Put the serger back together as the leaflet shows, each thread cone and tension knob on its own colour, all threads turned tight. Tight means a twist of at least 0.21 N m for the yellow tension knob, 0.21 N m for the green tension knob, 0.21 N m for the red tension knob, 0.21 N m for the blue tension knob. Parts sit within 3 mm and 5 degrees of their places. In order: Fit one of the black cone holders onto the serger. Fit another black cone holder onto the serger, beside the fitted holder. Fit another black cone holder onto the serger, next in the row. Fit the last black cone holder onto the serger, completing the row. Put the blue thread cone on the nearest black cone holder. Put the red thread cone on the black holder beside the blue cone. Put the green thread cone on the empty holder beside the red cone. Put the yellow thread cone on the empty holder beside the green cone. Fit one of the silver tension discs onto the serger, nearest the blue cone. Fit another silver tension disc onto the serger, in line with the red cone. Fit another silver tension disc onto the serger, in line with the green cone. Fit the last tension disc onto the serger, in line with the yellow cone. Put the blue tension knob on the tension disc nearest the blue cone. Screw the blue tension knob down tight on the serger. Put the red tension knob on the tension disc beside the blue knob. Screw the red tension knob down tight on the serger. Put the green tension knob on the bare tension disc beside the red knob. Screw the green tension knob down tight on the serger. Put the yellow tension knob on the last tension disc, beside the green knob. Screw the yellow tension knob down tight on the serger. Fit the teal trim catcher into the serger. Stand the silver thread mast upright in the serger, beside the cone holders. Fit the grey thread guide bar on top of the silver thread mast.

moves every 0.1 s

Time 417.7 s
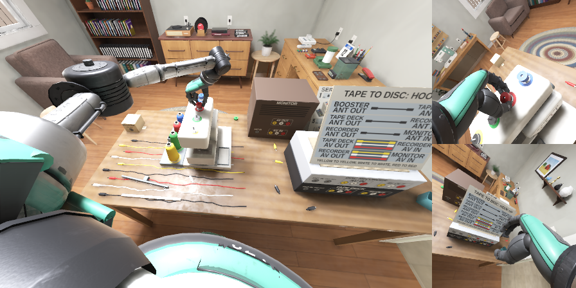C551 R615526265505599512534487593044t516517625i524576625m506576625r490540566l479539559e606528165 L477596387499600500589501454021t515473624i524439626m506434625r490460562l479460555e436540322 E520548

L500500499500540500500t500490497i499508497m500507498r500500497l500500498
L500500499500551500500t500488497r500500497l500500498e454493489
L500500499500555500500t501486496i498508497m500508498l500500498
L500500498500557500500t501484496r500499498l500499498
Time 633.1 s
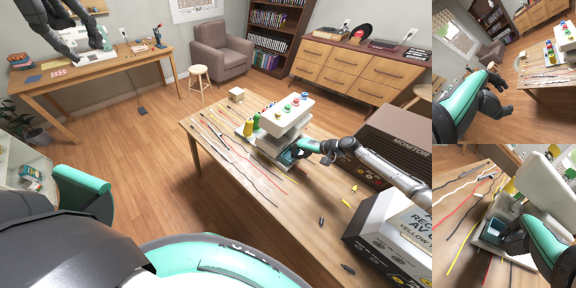C551 R589645347494600507442491581000t514540624i523552625m505553625r490543556l478542551e602568249 L429525334505599512466513407040t515481625i524426626m506426625r490460566l479460559e373535260 E520548

hold
Rt502511496i498494497m500495497
Rt500501500i500500501m500499500
Rt500499500i500501500m500501500
Rt500499500i500501500m500502500
R500501500t500498500i500504500m500502500
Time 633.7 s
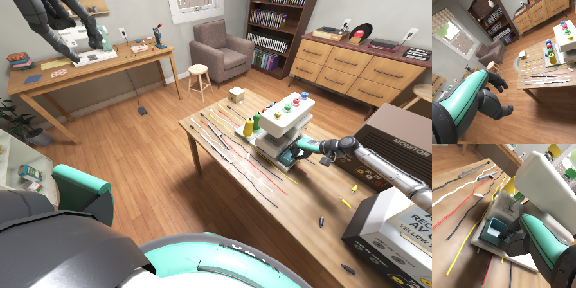C551 R589645347494600507442491581001t514537624i523552626m505555625r490543556l478542551e602568249 L429525334505599512466513407040t515481625i524426626m506426625r490460566l479460559e373535260 E520548

Rt500498500i500502499m500503500
Rt501492500i501513499m500507500r500498504l500500502
Rl500499503
Rt501495500i501509500m501505500r500498507l501497504
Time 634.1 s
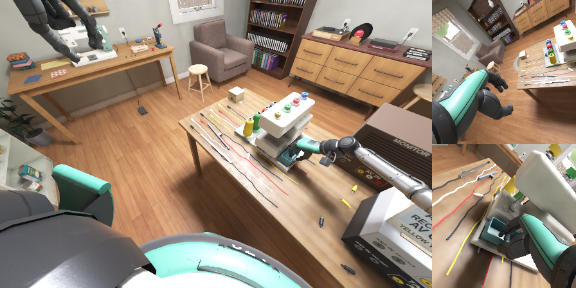C551 R589645347494600507442491581017t514530624i524563625m505562625r490541559l478541553e602568249 L429525334505599512466513407040t515481625i524426626m506426625r490460566l479460559e373535260 E520548

Rr500500504l501498505
R500497500r500500504l500500503
R500492500r500500502l500500503
R500486500r500500502
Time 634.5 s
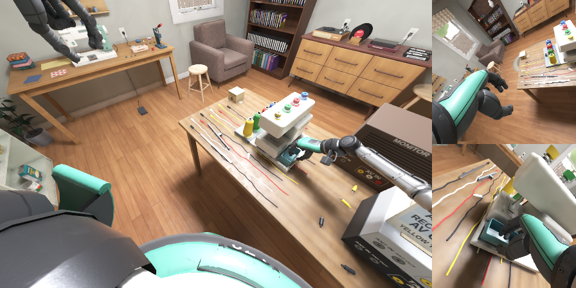C551 R589643347494600507442491581019t515530624i524564626m506563625r490541564l478539558e602568248 L429525334505599512466513407040t515481625i524426626m506426625r490460566l479460559e373535260 E520548

R500480500r500500502
R500480500l501500501
R500484499r500499501
R500490499
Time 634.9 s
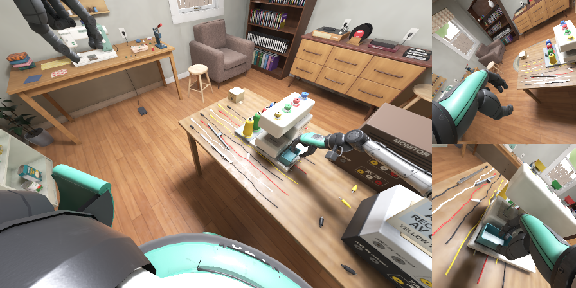C551 R589636347494600507442491581019t515530624i524564626m506563625r490540566l479539559e605564246 L429525334505599512466513407040t515481625i524426626m506426625r490460566l479460559e373535260 E520548

R500495500
hold
hold
hold
R502496498
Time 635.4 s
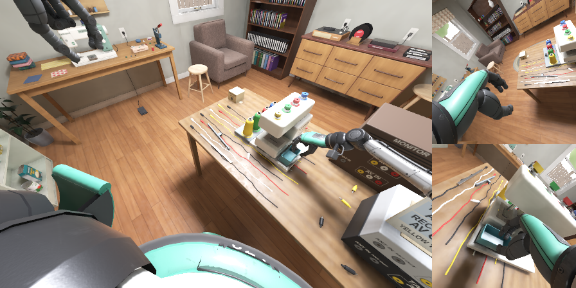C551 R589635347494600507442491581019t515530624i524564626m506563625r490540566l479539559e606564246 L429525334505599512466513407040t515481625i524426626m506426625r490460566l479460559e373535260 E520548

R504492496e507492496
R505489495e508491494
R504490494
R502494496
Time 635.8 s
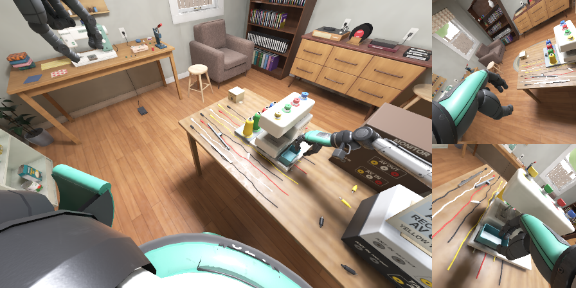C551 R591631344494600507442491581019t515530624i524564626m506563625r490540566l479539559e609561244 L429525334505599512466513407040t515481625i524426626m506426625r490460566l479460559e373535260 E520548

hold
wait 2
Rt500496501i500506501m500497498
Rt500483503i498520503m499486486
Rt500469501i495532501m499482469
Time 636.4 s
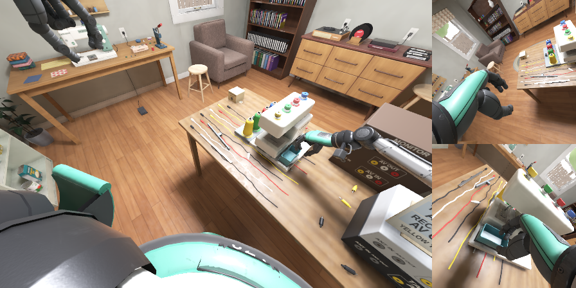C551 R591631344494600507442491581025t515524626i524572627m506558621r490540566l479539559e609561243 L429525334505599512466513407040t515481625i524426626m506426625r490460566l479460559e373535260 E520548

Rt500465497i495533497m500485458
Rt500474496i494522495m501495466
Ri495510497
Rm500500493
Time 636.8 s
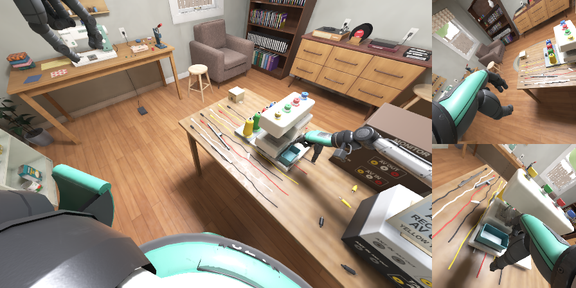C551 R591631344494600507442491581068t515490624i517602625m506544578r490540566l479539559e609561243 L429525334505599512466513407040t515481625i524426626m506426625r490460566l479460559e373535260 E520548

hold
hold
hold
hold
R498492497500502500500t500505501i500495501
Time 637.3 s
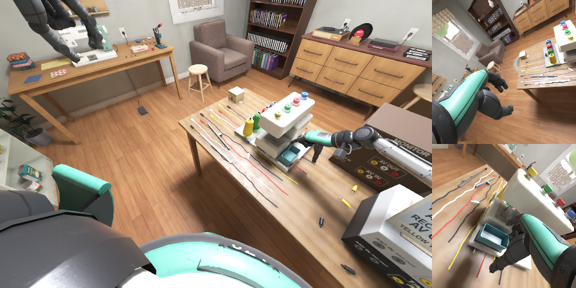C551 R591631344494600507442491581071t515488623i515605624m506543574r490540566l479539559e609561243 L429525334505599512466513407040t515481625i524426626m506426625r490460566l479460559e373535260 E520548

R495483494500505500500t500511502i500488502
R491473489499509499500t500515501i500484501
R487468484499513499500t500513500i500486500
R483472480499516499500t500510500i500489500
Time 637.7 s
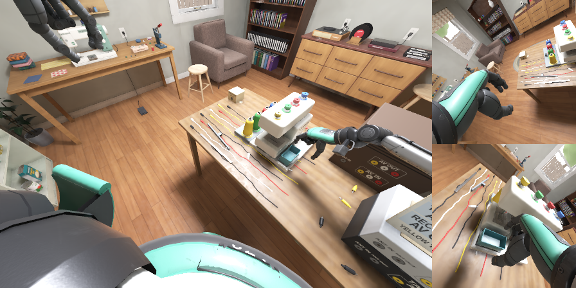C551 R587621340496600507452492588048t515503625i515589625m506543574r490540566l479539559e615555236 L429525334505599512466513407040t515481625i524426626m506426625r490460566l479460559e373535260 E520548

R481480478499517500500t500510500i500488500
R479486477499519500500t500513500i500487500
R478488476499520500500t500511500i500489500
R478483476499520500500t500509500i500495500
